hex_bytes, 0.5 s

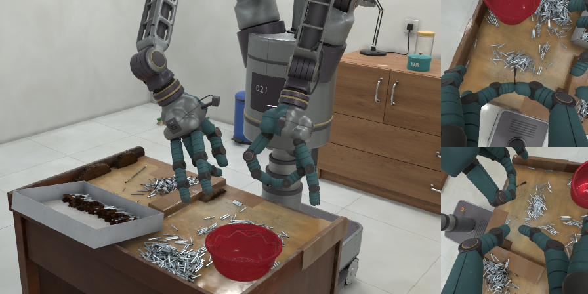R 11 604 1456, 56 83 2, -28 21 -94, 22, tips 0 -27 232, 37 165 206, 0 23 234, -37 165 206. L 163 651 1422, -24 91 -35, -94 -13 31, 0, tips 0 15 208, 37 -132 229, 0 -9 211, -37 -132 229. Camera 757, 1 35 94, 100 -3 0

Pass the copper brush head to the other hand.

8038008028008007FFE458008008008008008008008008008008008008018847D07EA931C49FFF800800800800800800800800800800800800
